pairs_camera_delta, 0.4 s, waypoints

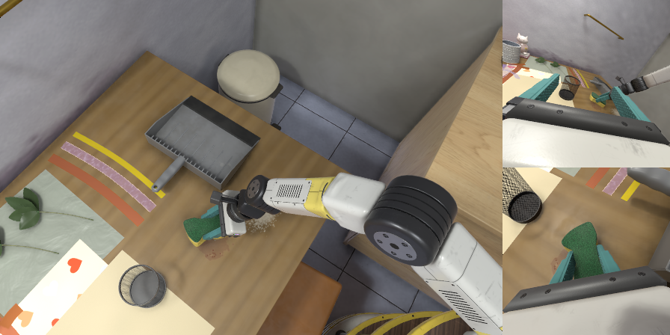R -121 164 1011, -59 39 70, -14 -91 39, 46. L -79 452 650, -52 -77 38, 84 -54 6, 110. Camera 1026, 4 -40 -92

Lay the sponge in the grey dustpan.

R: position x=+5 y=-2 z=+4 rotation rx=+0.2 ry=+0.6 rz=-0.2 grip=-3 | L: position x=+0 y=+0 z=+0
